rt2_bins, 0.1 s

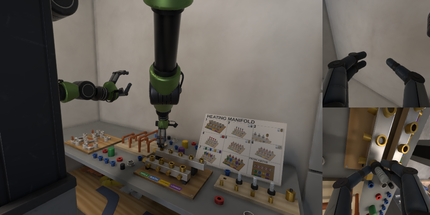R 548 117 117, -29 -12 -95, -89 -34 31, 19, tips 0 -19 144, 12 18 146, -12 17 146. L 395 223 479, 88 0 47, 47 0 -88, 44, tips 0 31 145, 12 -30 147, -12 -30 147. Base. Camera -195 -395 481, 81 56 -17, 57 -82 0

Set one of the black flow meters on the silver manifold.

0 129 127 128 128 128 87 248 128 128 128 128 128 128 128 128 128 128 128 128 128 128 128 165 128 128 128 128 128 128 128 128 128 128 128 128
